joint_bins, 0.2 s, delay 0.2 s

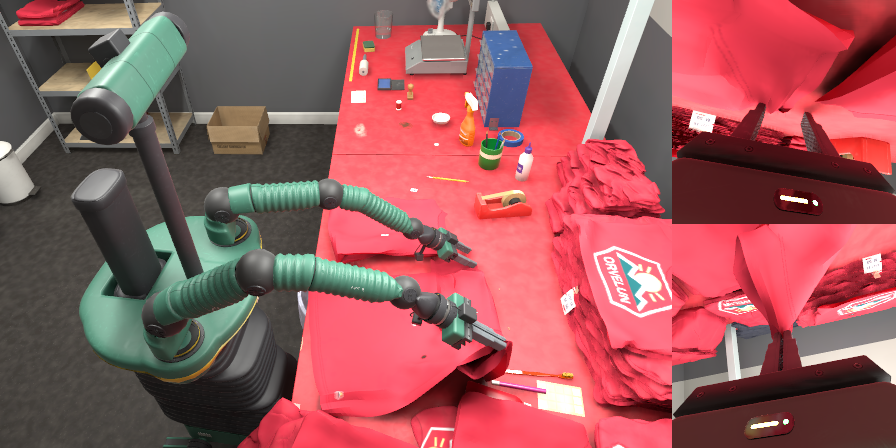R joints 1 49 13 64 -53 15 47, 833 -134 303, 84 0 -55, 0 100 0, 3. L joints 17 84 4 46 5 -2 -10, 815 404 19, 77 19 -61, -25 97 -1, 57. Torso joints 633. Base. Camera 633 -819 1275, -16 72 -68, 98 18 -5

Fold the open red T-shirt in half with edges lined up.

128 128 128 128 128 128 128 7 133 130 132 123 125 131 125 140 128 128 128 128
